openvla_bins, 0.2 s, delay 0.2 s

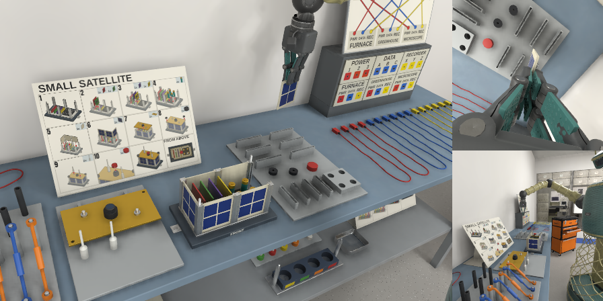R 196 -221 1127, -9 81 58, -71 -46 53, 2. Camera 1518, 9 -81 -57

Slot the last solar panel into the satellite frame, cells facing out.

120 142 108 131 105 112 0
